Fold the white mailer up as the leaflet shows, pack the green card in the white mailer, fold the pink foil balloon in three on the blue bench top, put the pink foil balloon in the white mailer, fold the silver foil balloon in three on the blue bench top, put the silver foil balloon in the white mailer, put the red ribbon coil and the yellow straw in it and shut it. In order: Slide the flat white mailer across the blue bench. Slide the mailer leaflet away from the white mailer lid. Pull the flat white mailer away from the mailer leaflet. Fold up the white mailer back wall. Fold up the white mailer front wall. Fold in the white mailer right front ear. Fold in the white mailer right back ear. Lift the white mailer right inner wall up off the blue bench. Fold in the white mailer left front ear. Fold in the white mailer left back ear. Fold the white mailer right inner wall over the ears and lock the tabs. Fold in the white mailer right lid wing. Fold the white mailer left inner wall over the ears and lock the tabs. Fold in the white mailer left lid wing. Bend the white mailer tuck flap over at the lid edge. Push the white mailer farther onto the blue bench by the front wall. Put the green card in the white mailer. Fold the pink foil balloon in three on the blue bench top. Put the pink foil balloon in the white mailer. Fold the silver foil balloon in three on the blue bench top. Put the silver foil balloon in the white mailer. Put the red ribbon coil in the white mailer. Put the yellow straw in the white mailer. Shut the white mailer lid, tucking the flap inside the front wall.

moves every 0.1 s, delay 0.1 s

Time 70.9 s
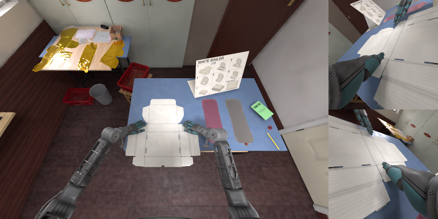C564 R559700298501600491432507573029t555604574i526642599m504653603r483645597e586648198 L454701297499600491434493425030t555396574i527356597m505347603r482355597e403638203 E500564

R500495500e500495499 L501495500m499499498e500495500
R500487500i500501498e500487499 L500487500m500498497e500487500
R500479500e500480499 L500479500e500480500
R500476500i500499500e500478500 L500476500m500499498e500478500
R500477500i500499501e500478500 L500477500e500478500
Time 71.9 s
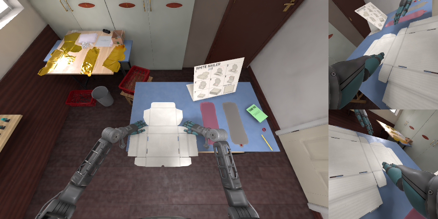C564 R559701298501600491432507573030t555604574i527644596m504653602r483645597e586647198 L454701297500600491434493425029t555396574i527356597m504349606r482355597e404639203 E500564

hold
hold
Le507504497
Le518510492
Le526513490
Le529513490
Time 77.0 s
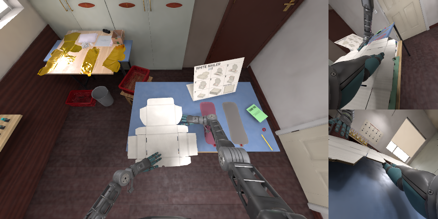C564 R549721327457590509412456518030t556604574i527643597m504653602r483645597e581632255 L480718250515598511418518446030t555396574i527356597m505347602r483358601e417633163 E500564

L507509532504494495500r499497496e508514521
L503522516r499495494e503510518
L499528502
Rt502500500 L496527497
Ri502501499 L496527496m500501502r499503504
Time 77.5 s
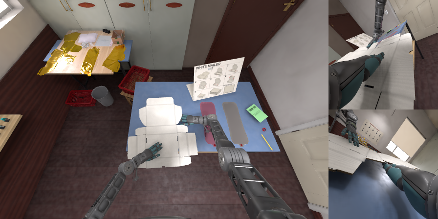C564 R550721327458590509412457518029t555604575i526643597m504653602r483645597e581632255 L483724264522596519425529440031t555396574i527356597m505345599r483354596e420639174 E500564

Rt501500499 L495529495i500501500m499502503r499504504
Rt501500499 L495526494i500503503m499504506r498505505
Ri500503497 L495522494t502501502i500504505m499507509r498506506
Lt503502503i500508511m499508511r498507507
L496518493t501502503i500510513m499510512r498508509
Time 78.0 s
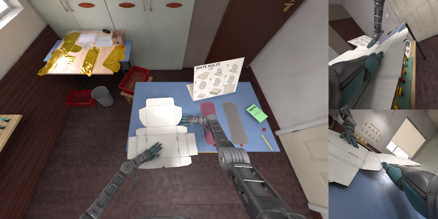C564 R549721327458590509412457518029t556604574i527642599m504653602r483645597e581632255 L483729265525594523426534442035t555394570i527350587m505339592r483349589e418640177 E500564

Rt499500500i500503496 L496518493t500502504i499511514m499510513r497510510
Lt500503505m499512515r497511512
R500496501499497497500i500502497 Lt500503506i500512515m499513516r498512513
R500490504499492491500i501503496 Lt500503507i500514516m500514517r498512513
R499485506499489487500i501504495 Li500515517m500515518r498515515
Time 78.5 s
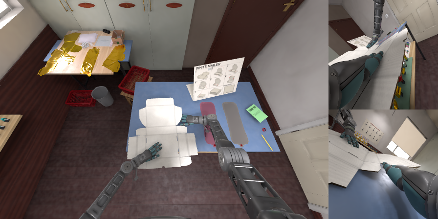C564 R550721327459591508411459517029t555604574i526642599m504653602r483645597e581632255 L483729265526594522425534443034t555394570i526350588m504339592r482350589e418640177 E500564

R498483505498489486500 Lt500504507i500516518m500516518r498513514
R500479500498489487500i501505493 Li500516518m500516518r498512514
R501475491499490489500 Lt500505507i501517518m501517519r499512514
R502476482500492491500i501504493 Lt500505508i501517518m501518519r499512514
R503480475500494491500i502504493 Lt500505508i501518519m501519520r499513514
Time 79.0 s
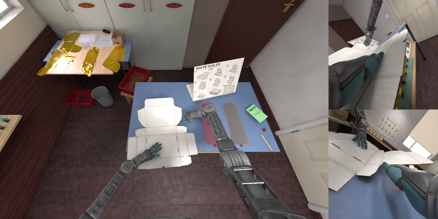C564 R551711328481598500402481499029t555604574i526642599m504653602r483645597e583635250 L483729265526594523425534443033t556395572i526352591m504342595r482352592e418640177 E500564

R502485471499497491500i503504493 Lt499505508i501519519m501520521r499514515
R501490468498498492500i504504493 Lt499505508i501518518m501521521r499514515
R501498467494498495500i504504493 Li500519518m501522521r499514515
R501507468489498499500i505505491 Lt498504508i500519519m501524522r499513513
R501513470484498502500i505504492 Li500520519m501524522r499514514
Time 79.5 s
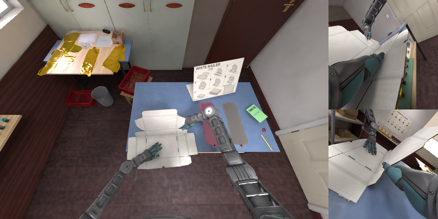C564 R553704315496600496400495493030t555604574i524644596m504653602r483645597e591641235 L483728265526594523426535443033t556397574i527354593m504343598r482353595e418640176 E500564

R500515473481498502500i506504491 Li500521519r498514514
R500514476481498501500i506503492 Lt497504507i500519518m500524522r498514514
R500514478481497501500i506502493 Lt498504507i500520518m500525522
R500514477486497499500i506500496 Lt497504507i500521518r498515514
R500513476494498497500i506498501 Lt498503506r498514514
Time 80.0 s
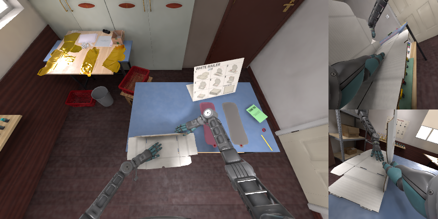C564 R554709302493593465401491494033t555604574i526651584m504653602r483645597e588639240 L483728265526594524426535443032t556397575i527355595m504344599r482354596e418640176 E500564

R500512476503499495500i505497504 Lt497503506i500522519m500526522r498514514
R500510480512500495500i504496507 Lr498515514
R500507485517500495500i501496507 Li499522519m500527522r498513513
R500506487519499495500i500497507m502497503 Lt497502505i499523519m500528523r498513512
R500508488519499496500i500496508m503497504 Li499523520r498513512
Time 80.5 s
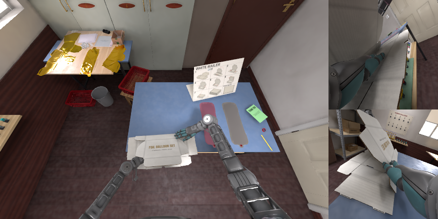C564 R554713295499597474400497495034t555604574i531650585m502656599r483645597e592643228 L483728265526594524426535443032t556397576i527355595m504345600r482354597e418640176 E500564

R499510487519498496500i500494510m504496505 Lm500529523
R499511488514498495500t503499500i501493511 Li499524520r498515513
Ri502492513m504496505 Lm500530524
Ri503491514m505496505 Lt497502504
Rt504499500i503489515m505495505 Li499525520
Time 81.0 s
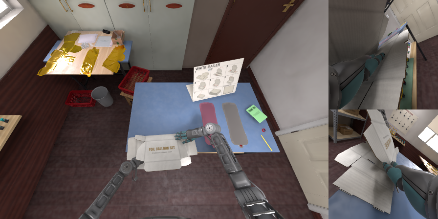C564 R555713294499600500400499496034t554604574i526652584m502655600r483645597e596645214 L483728265526594524426535443032t556397576i527355595m504345600r482355597e417640176 E500564

R498511489i504490514m505496504 Lt496501504i499525521m500531524r498516514
Ri504489515m505496504
R499511489500497494500t501500500i504487517m505496504 Lt496500503i499526521
Rt502500500i504485518 Lt495500503r498516515
R498504494496497493500i504484519 Lt496501503
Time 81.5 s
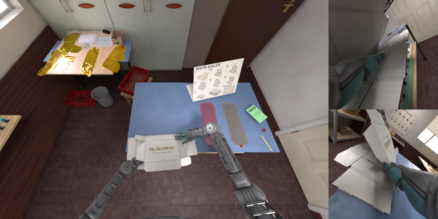C564 R555713294498600500400498496033t555604575i526651586m503653602r483645597e596645214 L483728265526594524425535443032t556397576i527355595m504345600r482355597e417640176 E500564

R498493502488497493500i504483519m505496504 Lt495500503i498527521
R498487516484497494500i504484518m505498503 Lt496500503
R499487531485498496500i503483517m501501500 Lm500530524
R498495538489499498500t499500500i501487511m497503497 Li499527521
R497506539494499500500i500491507m496503497 Lm501530524
